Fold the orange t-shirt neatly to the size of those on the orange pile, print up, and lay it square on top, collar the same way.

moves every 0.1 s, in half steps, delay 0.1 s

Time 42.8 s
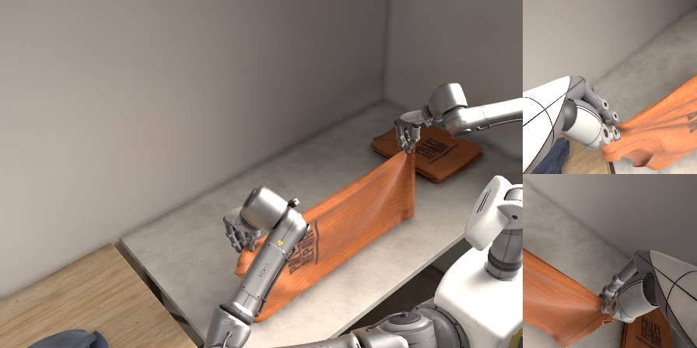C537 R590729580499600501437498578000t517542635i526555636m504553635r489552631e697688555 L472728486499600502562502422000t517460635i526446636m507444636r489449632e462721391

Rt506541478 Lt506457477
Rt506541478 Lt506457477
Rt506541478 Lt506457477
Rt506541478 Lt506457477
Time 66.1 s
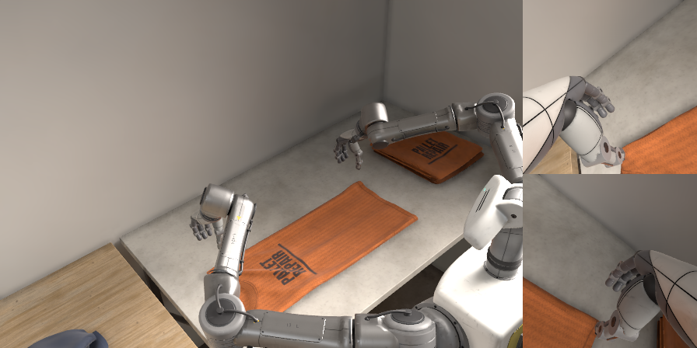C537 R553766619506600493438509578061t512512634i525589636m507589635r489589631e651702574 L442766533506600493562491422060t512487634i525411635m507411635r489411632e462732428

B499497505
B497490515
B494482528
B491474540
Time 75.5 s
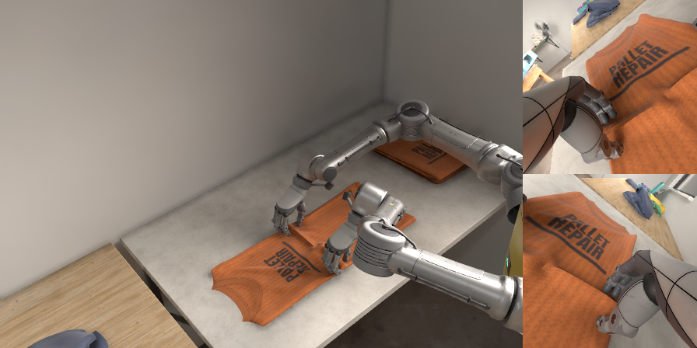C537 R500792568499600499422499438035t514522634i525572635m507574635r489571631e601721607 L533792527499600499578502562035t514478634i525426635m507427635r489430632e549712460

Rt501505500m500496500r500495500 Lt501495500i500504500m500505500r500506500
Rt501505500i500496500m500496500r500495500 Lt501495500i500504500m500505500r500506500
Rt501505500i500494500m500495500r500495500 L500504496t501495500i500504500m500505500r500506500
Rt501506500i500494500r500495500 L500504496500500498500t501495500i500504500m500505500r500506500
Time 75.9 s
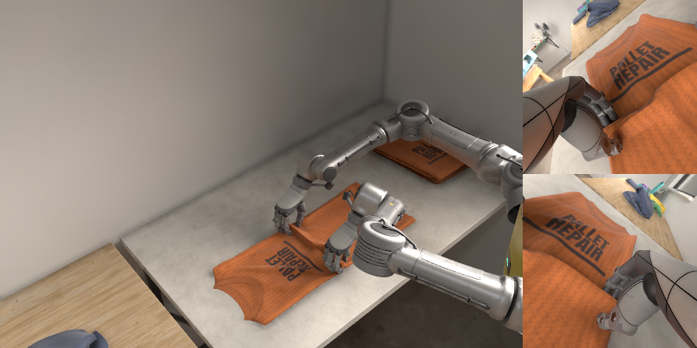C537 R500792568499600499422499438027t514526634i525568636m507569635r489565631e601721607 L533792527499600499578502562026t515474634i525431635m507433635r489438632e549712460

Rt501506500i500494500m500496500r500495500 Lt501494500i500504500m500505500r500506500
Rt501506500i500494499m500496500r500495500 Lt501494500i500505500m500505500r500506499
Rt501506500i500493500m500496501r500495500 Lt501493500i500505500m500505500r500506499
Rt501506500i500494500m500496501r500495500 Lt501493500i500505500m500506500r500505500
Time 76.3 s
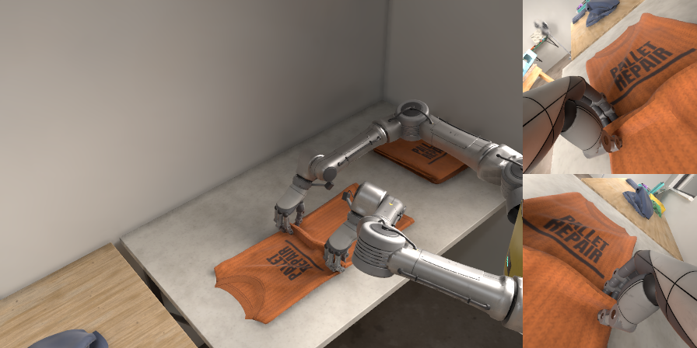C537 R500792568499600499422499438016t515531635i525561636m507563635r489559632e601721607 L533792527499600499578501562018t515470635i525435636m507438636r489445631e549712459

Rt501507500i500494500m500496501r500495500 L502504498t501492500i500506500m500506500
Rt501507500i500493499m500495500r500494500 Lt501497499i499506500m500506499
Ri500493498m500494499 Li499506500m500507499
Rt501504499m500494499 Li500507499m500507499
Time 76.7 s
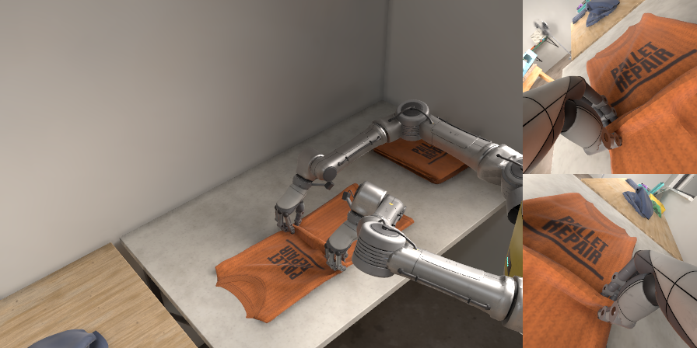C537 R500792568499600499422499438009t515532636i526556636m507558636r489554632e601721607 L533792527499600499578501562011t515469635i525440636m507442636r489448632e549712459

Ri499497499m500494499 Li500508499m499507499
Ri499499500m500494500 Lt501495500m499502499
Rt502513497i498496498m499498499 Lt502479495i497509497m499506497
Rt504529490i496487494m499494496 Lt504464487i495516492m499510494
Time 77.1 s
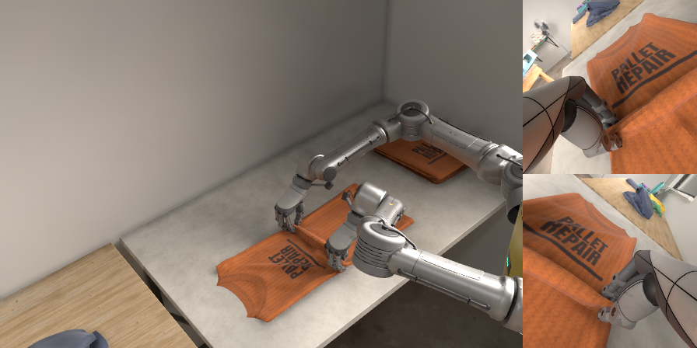C537 R500792567499600499422499438007t515532635i525555636m507555636r489552632e601721607 L533792527499600499578501562007t515469635i525446636m506445636r489448632e549712459

Rt506543482i495479490m499490494 Lt506454479i494522489m499514493
Rt506545478i494476488m499488493 Lt506457479
Rt506544478 Lt506458480i492518491
Rt506544478 Lt506457479i493521489m499515492
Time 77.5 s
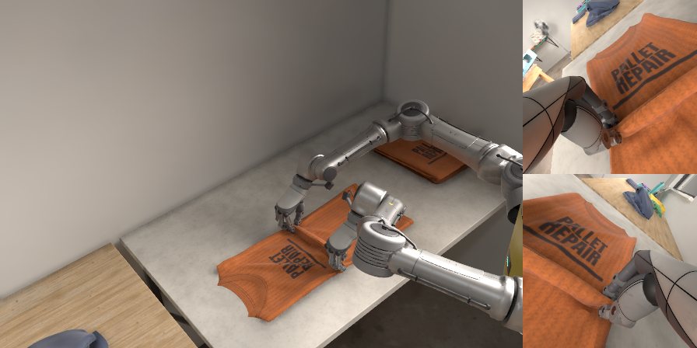C537 R500792568499600499422499438004t516536635i525555636m507556636r489553632e601721607 L533792527499600499578501562002t516465635i525448635m506446636r489448632e549712460

Rt506544478m499487493r500498499 Lt506457479
Rt506544478m499486493 Lt506457479i494522488
Rt506544478 Lt506456479
Rt506544478 Lt506456479
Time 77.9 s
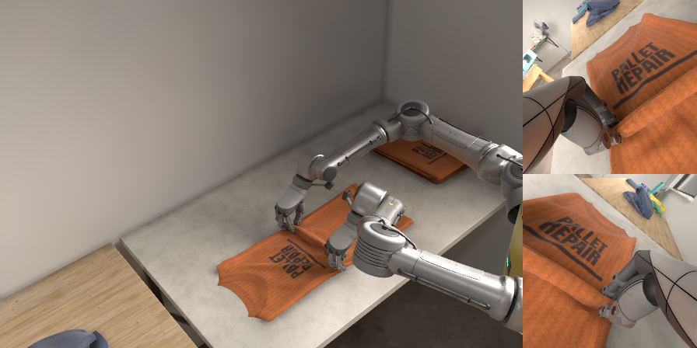C537 R500792568499600499422499438004t516536635i525555636m505556636r489553632e601721607 L533792527499600499578501562002t516466635i525448635m509446636r489448632e549712460

Rt506544478 Lt506456479
Rt506544478 Lt506456479
Rt506544478 Lt506456479
Rt506544478 Lt506456479
Rt506544478 Lt506456479
Rt506544478 Lt506456479
Rt506544478 Lt506456479
Rt506544478 L500504496t506456479
Rt506544478 Lt506456479
Rt506544478 Lt506456479i494523488
R500506498t506544478 Lt506456478
Rt506544478 Lt506456479
Rt506544478 Lt506456479
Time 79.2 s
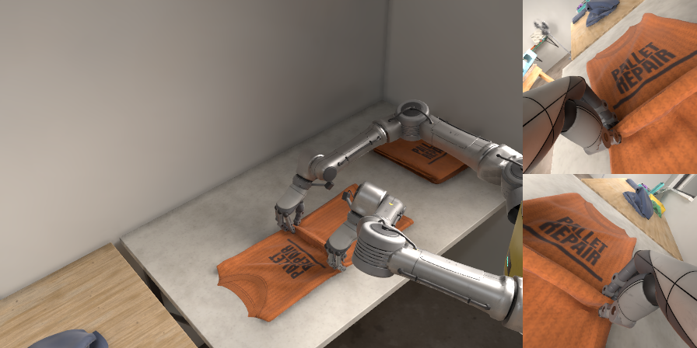C537 R500792567499600499422499438004t516536635i525555636m505556636r489553632e601721607 L533792527499600499578501562002t516465635i525448635m509446636r489448632e549712459

Rt506544478 Lt506456479
Rt506544478 Lt506456479
Rt506544478 Lt506456479
Rt506544478 Lt506456479
Rt506544478 Lt506456479
Rt506544478 Lt506456479
R502498500t506544478e496494496 L500498496t506456479e500496502
R502488500t506544478e496482496 L500488496t506456479e502484504
R502474498t506544478e496474498 L502472498t506456479e502474502
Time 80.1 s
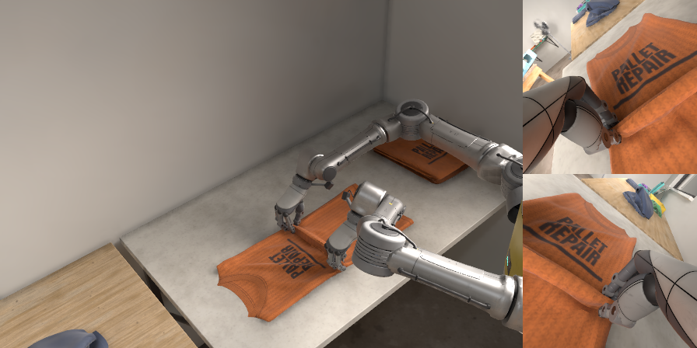C537 R500791568500600499422499438004t516536635i525555636m505556636r489553632e601719607 L533791526500600499578501562002t516465635i525448635m509446636r489448632e549710459

R502456498t506544479e498468498 L504456498t506456479i493523488e500466502
R502442498t506544479e496458498 L504444496t506456478e500456500
R502446496t506544479i493475488e496458498 L502448496t506456478e500456502
R502450496t506544478e494460496 L500452498t506455478e500458502
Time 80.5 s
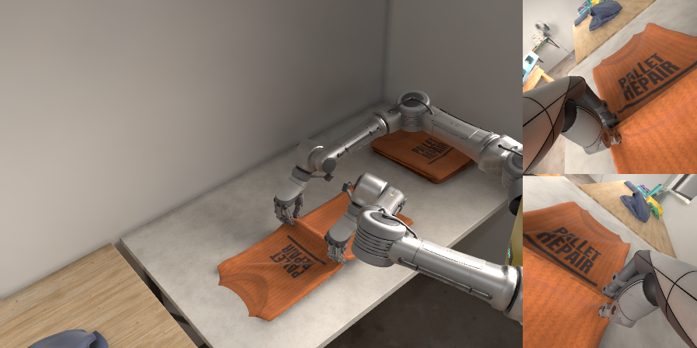C537 R500781568499600499422499438004t516536635i526556636m505557636r489553632e601710607 L533781526499600499578501562002t516465635i526448635m509445636r489448632e549701459

R502452498t506544478e494460496 L500454498t506455478e500458502
R502452498t506545477m500485492e494458496 L502454498t506455478e500458502
R502454498t506545478e494460496 L502454498t506455478e500460502
R502452496t506545477i493475487e494460496 L502452498t506455478e500458502
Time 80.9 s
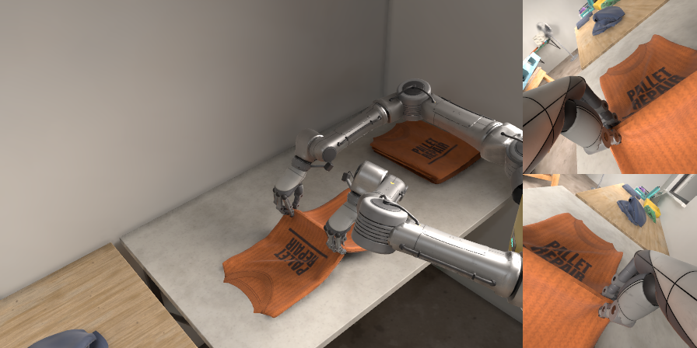C537 R500772568499600499422499438004t516535635i525554636m510556636r489553632e601700607 L533772526500600499578501562002t516465635i526448635m509445636r489448632e549691459

R502452496t506546477e494460496 L502452498t506455478e500458502
R502452498t506546477e494458496 L502452498t506455478e500458502
R502452498t506546477e494458496 L502454498t506455478e500458502
R502450498t506546477i493475487e494458496 L502452498t506455478e500456502
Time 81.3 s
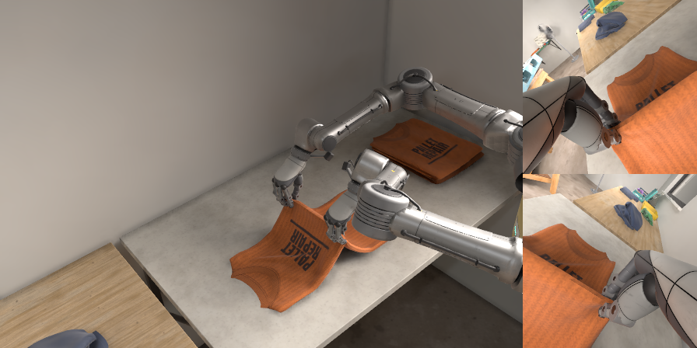C537 R500762568499600499422499438004t516536635i525554636m510556636r489553632e601690607 L533762527500600499578501562002t516465635i526448635m509445636r489448632e549681459

R502450496t506546477e494460496 L502450496t506455478e500456502
R502452496t506546477e494460496 L502452496t506455478e500458502
R502458496t506546477e492462496 L502460496t506455478e500462502
R502470498t506546477e492470496 L502470498t506455478e500472504
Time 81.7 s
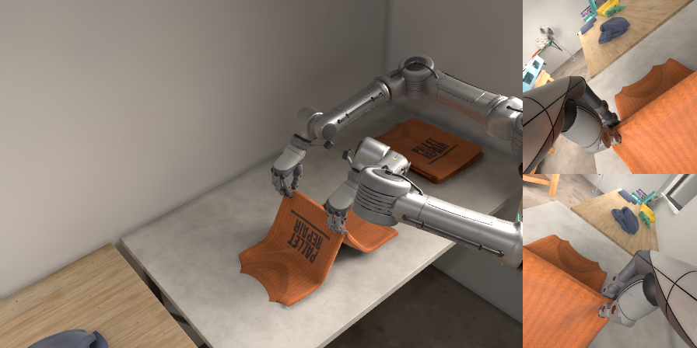C537 R500752568499600499422499438004t516536635i525554636m510556636r489553632e601680607 L533752526500600499578501562002t516465635i526448635m509445636r489448632e549672459

R502484498t506546477 L502482498t506455478e500488502
Rt506546477 Lt506455478e502498504
Rt506546477 Lt506455478
Rt506546477 Lt506455478
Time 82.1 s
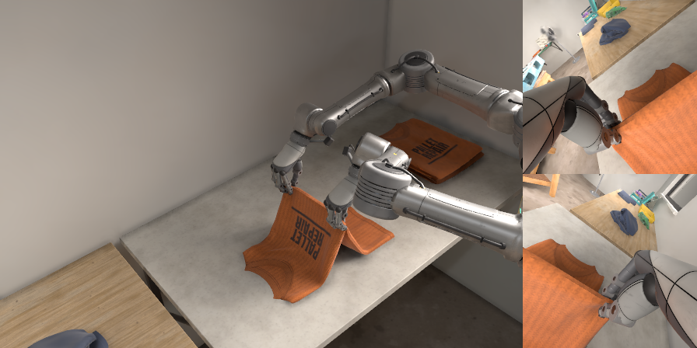C537 R500751568499600499422499438004t516536635i525554636m510556636r489553632e601678607 L533751527500600499578501562002t516465635i526448635m509445636r489448632e549669460

Rt506546477 Lt506455478
Rt506546477 Lt506455478
Rt506546477 Lt506455478
Rt506546477 Lt506455478
Rt506546477 Lt506455478
Rt506546477 Lt506455478
Rt506546477 Lt506455478
Rt506546477 Lt506455478
R502492498t506546477 L502494496t506455478
R502480498502498502500t506546477 L502484496500502502500t506455478
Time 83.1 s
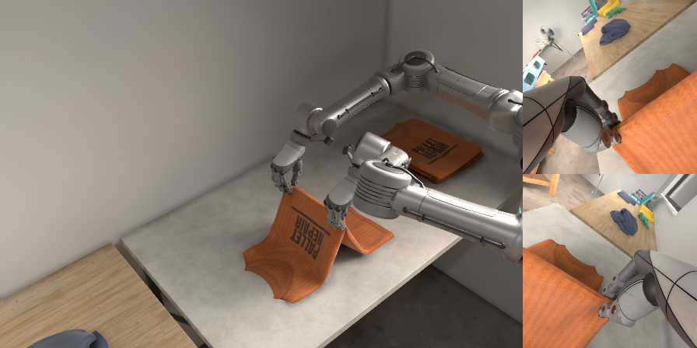C537 R500751568499600499422499438004t516536635i525554636m510556636r489553632e601678607 L533751526500600499578501562002t516465635i526448635m509445636r489448632e549669459

R502466498500498504500t506546477 L502470496500502504500t506455478
R504454498498500506500t506546477 L504454496498500506500t506455478i492522488
R504444498496500506500t506546477 L504444498496500508500t506455478
R504436498494500508500t506546477e510478504 L504436500494500508500t506455478e519450515
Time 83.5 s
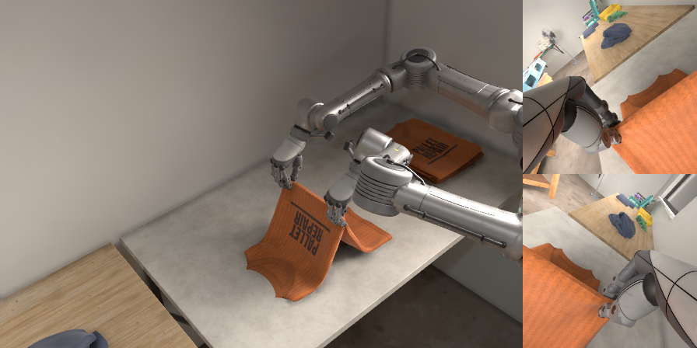C537 R500744568496600498422496438004t516536635i525554636m510556636r489553632e604675609 L533744526496600498578504562002t516465635i526448635m509445636r489448632e550664459

R502432498494500508500t506546477m496485492 L504434498494500508500t506455478e527434519
R504430498494500508500t506546477 L504430498494500508500t506455478e529434515
R504430496494500508500t506546477m498484492 L504432498494500506500t506455478e533436515
R504434498494500506500t506545477 L502434498494500506500t506455478e533442515
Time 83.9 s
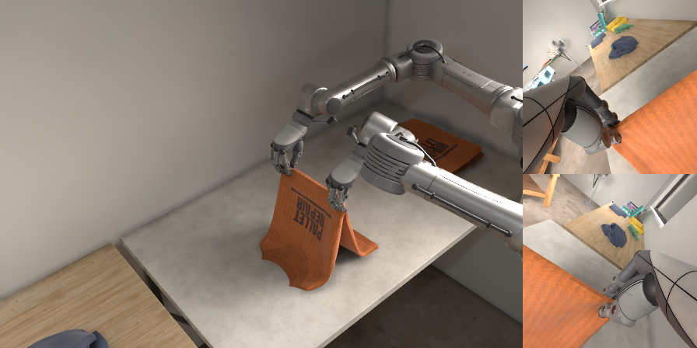C537 R500730568491599493422489438004t516536635i526555636m502556636r489551631e608670611 L533730526491599493578511562002t516465635i526448635m509445636r489448632e556650462

R502434498494500508500t506545477 L502434498494500508500t506455478e531450513
R502436498494500508500t506545478 L502436498494500508500t506455478e533452513
R504440498496500508500t506545477 L502440498494500508500t506455478e537452514
R504442498496500506500t506545477 L502442498494502508500t506455478e530462511
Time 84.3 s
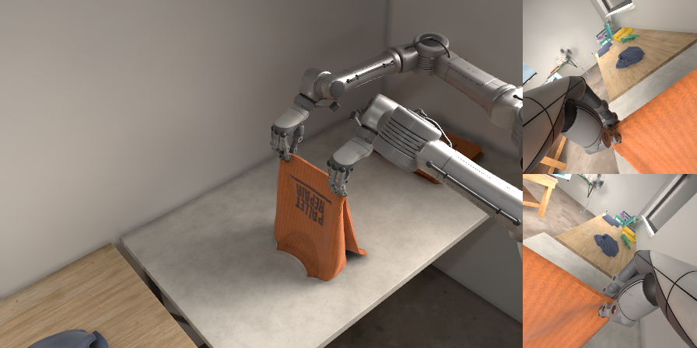C537 R500717568485598489423482439004t516536635i526555636m505557637r489553632e611666612 L533717526486598489577518561002t516465635i526448635m509445637r489448632e564638465

R498446498494500508500t506545478 L496446498494502508500t506455478e520476505
R488452499494504508500t506545478 L482452495496504508500t506455478
R480460501494506508500t506545478 L470460493496506508500t506455478
R472464501494506508500t506545478 L462464492494508510500t506455478
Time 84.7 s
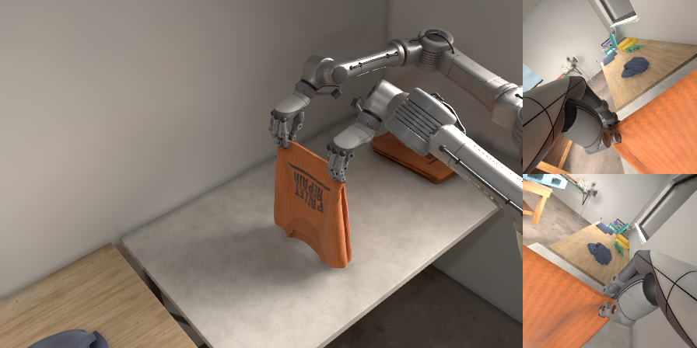C537 R498706568480597485423475441004t516536635i526555636m506557637r489553632e612664612 L530706526480597485577524558002t516465635i526448635m509445637r489448632e566633464

R470468501496508508500t506545478 L458468492494508510500t506456478
R468472501496510508500t506545478 L456472492496508508500t506456478
R466474501496510510500t506545478 L452476490496510508500t506456478
R462476500496510510500t506545478 L446478490496510510500t506456478
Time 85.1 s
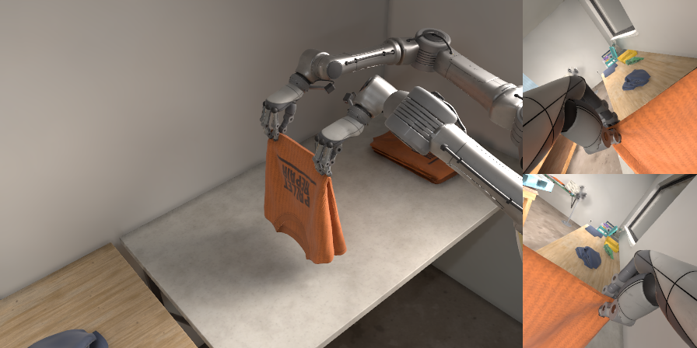C537 R491700569474595483421469447004t516537635i526555636m506558637r489553632e609664610 L520700525474595483579531553002t516465635i526447635m509445637r489448632e566632462

R462480500496510508500t506544478 L442482490496512510500t506456478
R460484500496510508500t506544478 L440484489496512510500t506456478e490508494
R458486500496512510500t506544478 L440486489496512510500t506456478e490508494
R458488498496512510500t506544478 L440488491498512510500t506456478e486512493
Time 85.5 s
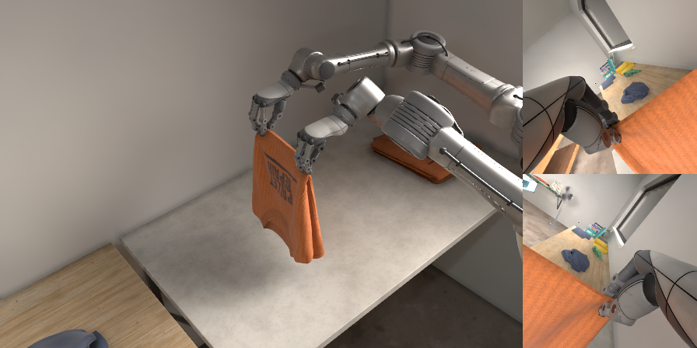C537 R482697570468593482419463454004t516537635i526556636m506558638r489553632e604664607 L507697523467592481581538545002t516465635i526447635m509445637r489448632e564633460

R458490500496512510500t506544478 L438492491498512510500t506456478e484518491
R458492500496512510500t506544478 L438492491498512510500t506456478
R458494500498512510500t506544478e471504477 L438494491498512510500t506456478e475530487
R460494498498512510500t506544478 L440496489498512510500t506456478
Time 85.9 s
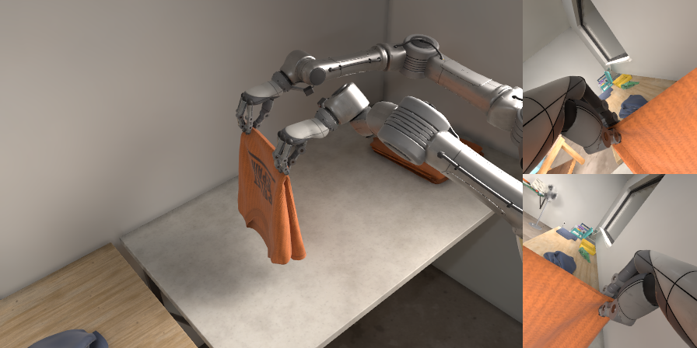C537 R472695571460590481418456463004t516537635i526556636m506558638r489553632e598665603 L494695522460590482582544537002t516465635i526447635m509445637r489448632e560636457

R462494498497512512500t506544478 L444496490498512510500t506456478
R466496497497510512500t506544478 L448496492498512510500t506456478
R468496499498510510500t506544478 L450496494498510510500t506456478
R472498499498510510500t506544478 L454500494498510510500t506456478
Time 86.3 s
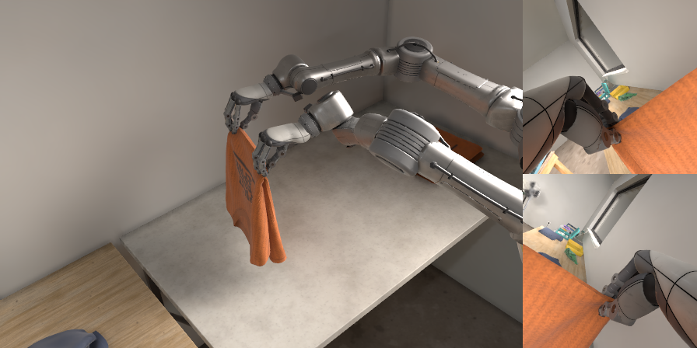C537 R463695571453586483419450469004t516537635i526556636m506558638r489553632e594666599 L481695521453587483581550529002t516465635i526447635m509445637r489448632e557640455

R474498497498510510500t506544478 L460500494498510510500t506456478e492520502
R478498497498508510500t506544478 L464500492497508512500t506456478
R484496495498506510500t506544478e483508485 L474498495500506510500t506456478
Rt506544478 L488498495t506456478
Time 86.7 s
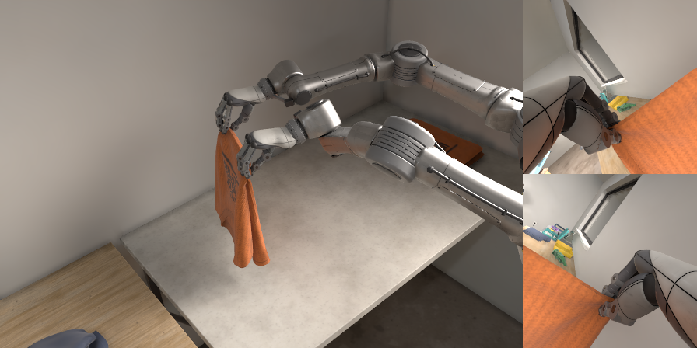C537 R456695571447583484421444476004t516537635i526556636m506558638r489553632e591667597 L472695520446582483579557523002t516464635i526447635m509445637r489448632e555642454

Rt506544478 Lt506456478
R506498496t506544478 Lt506456478
Rt506544478 L504496496t506456478
Rt506544478 Lt506456478
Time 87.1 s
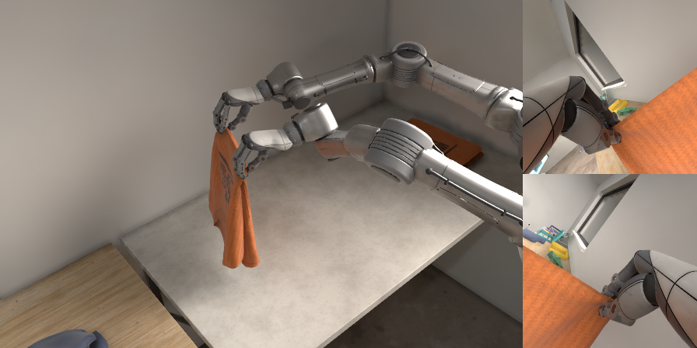C537 R456695571445582484421443476004t516537635i526556636m506558638r489553632e591667597 L471695520445582484579557523002t516464635i526447635m509445637r489448632e555643454

Rt506544478 Lt506456478
R504498494t506544478 Lt506456478
R506498492t506544478 Lt506456478
R508496490t506544478 L504496494t506456478
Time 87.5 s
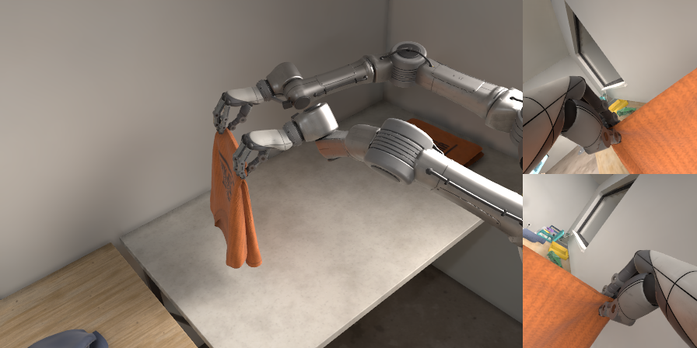C537 R455695571445582484421443476004t516537635i526556636m506558638r489553632e591667597 L471695520445582484579557523002t516464635i526447635m509445637r489448632e555642454

Rt506544478 Lt506456478
Rt506544478 Lt506456478
Rt506544478 Lt506456478
Rt506544478 Lt506456478
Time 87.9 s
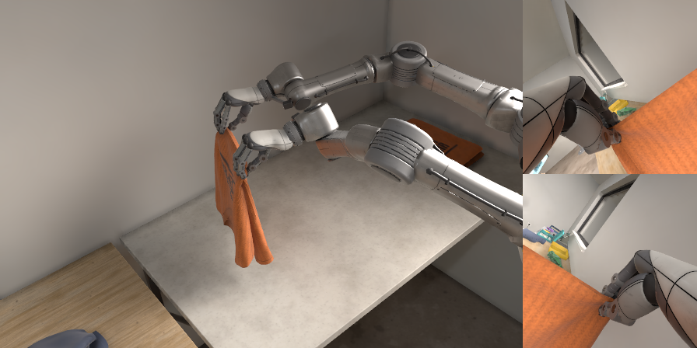C537 R456694571445582484421443476004t516537635i526556636m506558638r489553632e591667597 L471695520445582484579557523002t516464635i526447635m509445637r489448632e555642454

Rt506544478 Lt506456478
Rt506544478 Lt506456478
Rt506544478 Lt506456478
Rt506544478 Lt506456478
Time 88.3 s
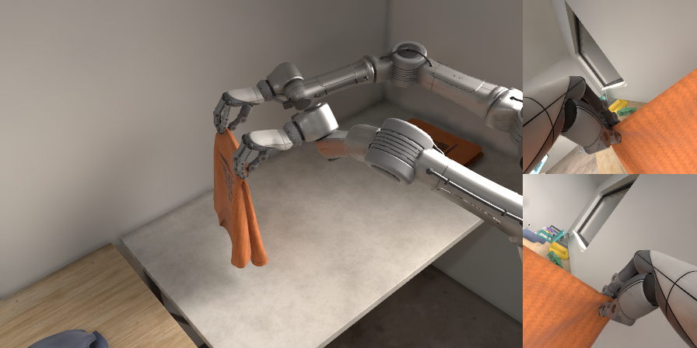C537 R456695571445582484421443476004t516537635i526556636m506558638r489553632e591667597 L471695520445582484579557523002t516464635i526447635m509445637r489448632e555642454

Rt506544478 Lt506456478
Rt506544478 Lt506456478
Rt506544478 Lt506456478
Rt506544478 Lt506456478
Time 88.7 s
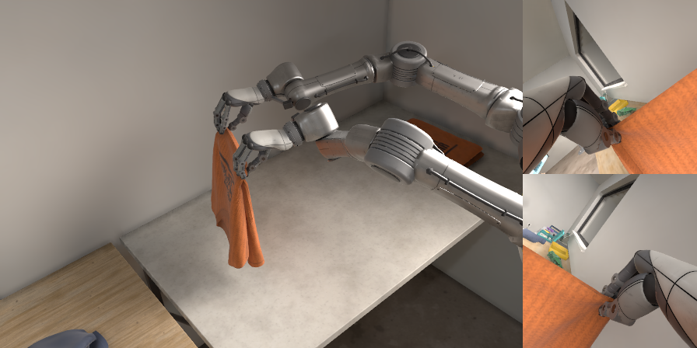C537 R456694571445582484421443476004t516537635i526556636m506558638r489553632e591667597 L471695520445582484579557523002t516464635i526447635m509445637r489448632e555642454

Rt506544478 Lt506456478
Rt506544478 Lt506456478
Rt506544478 Lt506456478
Rt506544478 Lt506456478
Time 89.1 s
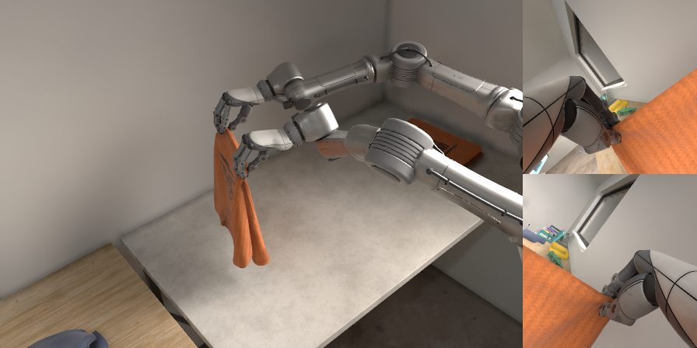C537 R456694571445582484421443476004t516537635i526556636m506558638r489553632e591667597 L471695520445582484579557523002t516464635i526447635m509445637r489448632e555642454

Rt506544478 Lt506456478
Rt506544478 Lt506456478
Rt506544478 Lt506456478
Rt506544478 Lt506456478
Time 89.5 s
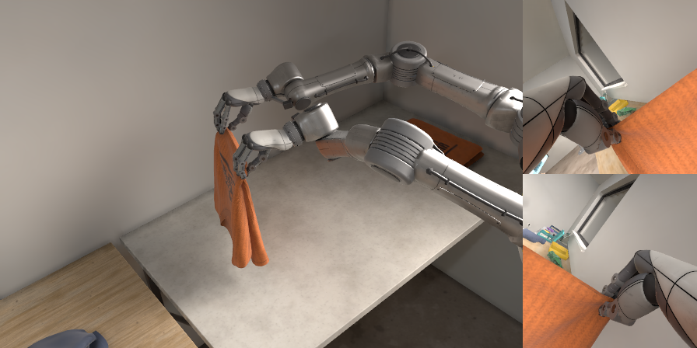C537 R456694571445582484421443476004t516537635i526556636m506558638r489553632e591667597 L471695520445582484579557523002t516464635i526447635m509445637r489448632e555642454

Rt506544478 Lt506456478
Rt506544478 Lt506456478
Rt506544478 Lt506456478
Rt506544478 Lt506456478
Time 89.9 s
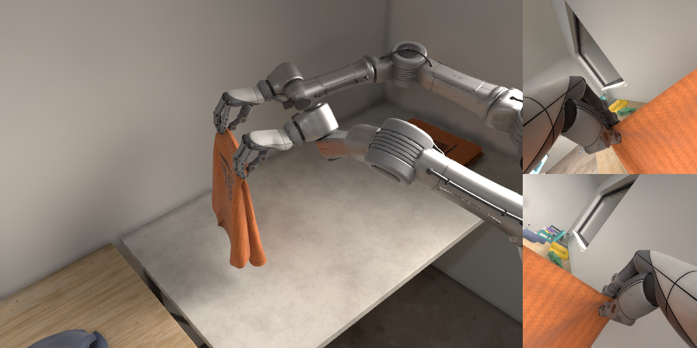C537 R456694571445582484421443476004t516537635i526556636m506558638r489553632e591667597 L471695520445582484579557523002t516464635i526447635m509445637r489448632e555642454

Rt506544478 Lt506456478
Rt506544478 Lt506456478
Rt506544478 Lt506456478
Rt506544478 Lt506456478
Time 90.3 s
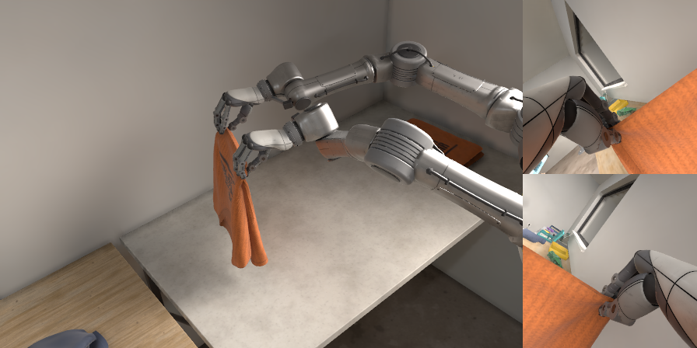C537 R456694571445582484421443476004t516537635i526556636m506558638r489553632e591667597 L471695520445582484579557523002t516464635i526447635m509445637r489448632e555642454

Rt506544478 Lt506456478
Rt506544478 Lt506456478
Rt506544478 Lt506456478
Rt506544478 Lt506456478
Rt506544478 Lt506456478
R504498494t506544478e490528498 Lt506456478
Rt506544478e492556502 Lt506456478
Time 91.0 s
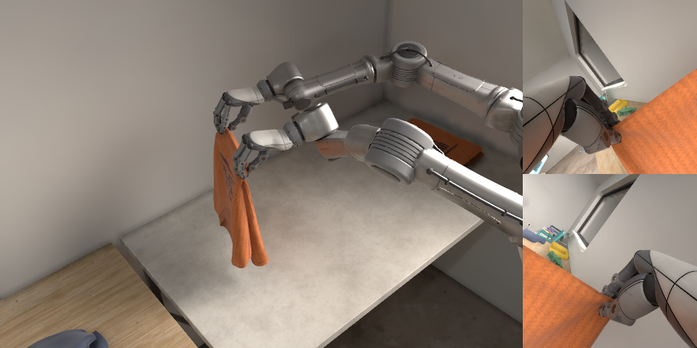C537 R456694571445582484421443476004t516537635i526556636m506558638r489553632e591668597 L471695520445582484579557523002t516464635i526447635m509445637r489448632e555642454

Rt506544478e486568499 Lt506456478
Rt506544478e488566495 Lt506456478
Rt506544478e486568491 Lt506456478
Rt506544478e483568483 Lt506456478e500508506
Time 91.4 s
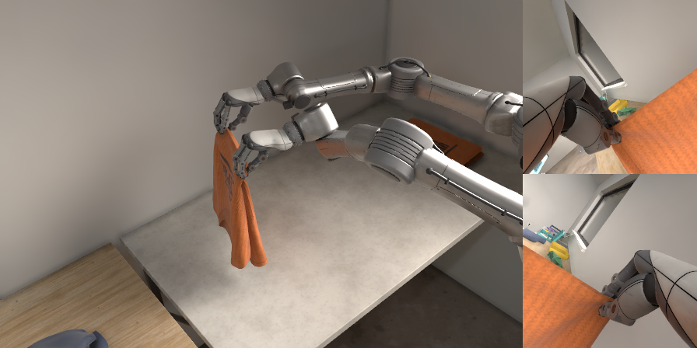C537 R456694571445582484421443476004t516537635i526556636m506558638r489553632e590682598 L471695520445582484579557523002t516464635i526447635m509445637r489448632e555642454

Rt506544478e481568477 Lt506456478
Rt506544478e477560473 Lt506456478
Rt506544478e477560467 Lt506456478
Rt506544478e474558461 Lt506456478
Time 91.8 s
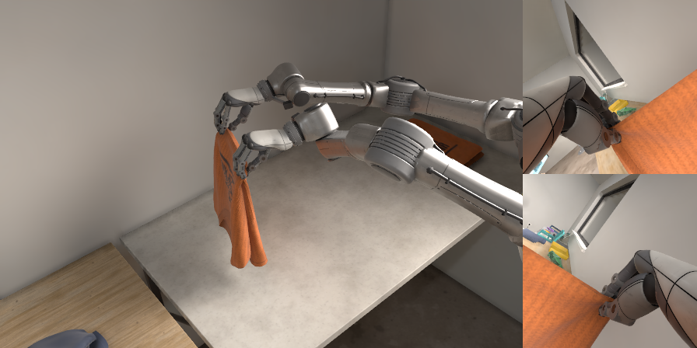C537 R456695571445582484421443476004t516537635i526556636m506558638r489553632e587695594 L471695520445582484579557523002t516464635i526447635m509445637r489448632e555642454

Rt506544478e474556455 Lt506456478
Rt506544478e470548451 Lt506456478
Rt506544478e472544447 Lt506456478
Rt506544477e478528457 Lt506456478
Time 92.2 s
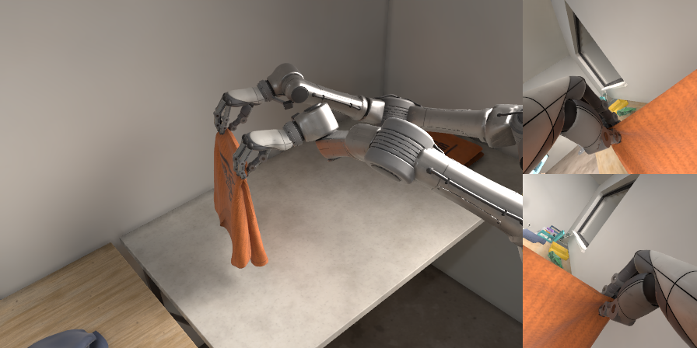C537 R456695571445582484421443476004t516537635i526556636m506558638r489553632e582706585 L471695520445582484579557523002t516464635i526447635m509445637r489448632e555642454

R502498496t506544477 Lt506456478
Rt506544478 Lt506456478
Rt506544478 L504498498t506456478
Rt506544478 Lt506456478
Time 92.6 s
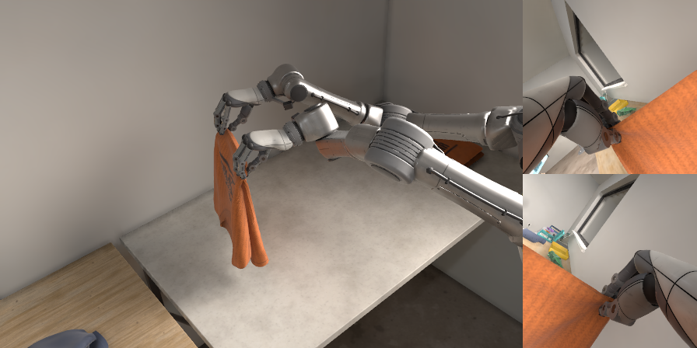C537 R456695571445582484421443476004t516537635i526556636m506558638r489553632e581708583 L471695520445582484579557523002t516464635i526447635m509445637r489448632e555642454

Rt506544478 Lt506456478
Rt506544478 Lt506456478
Rt506544478 Lt506456478 B501501495
Rt506544478 Lt506456478 B502501486
Rt506544478 Lt506456478 B503502476
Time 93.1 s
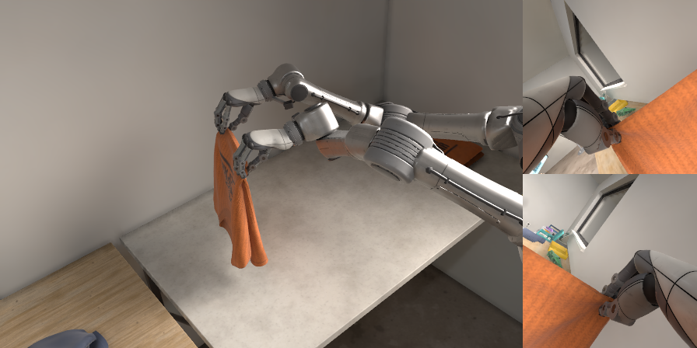C537 R457695574445582486421443478004t516537635i526556636m506558638r489553632e583708584 L471695523445582485579557522002t516464635i526447635m509445637r489448632e554642456

Rt506544478 Lt506456478 B504503467
Rt506544478 Lt506456478 B505503457
Rt506544478 Lt506456478 B506504448
Rt506544478 Lt506456478 B507505441
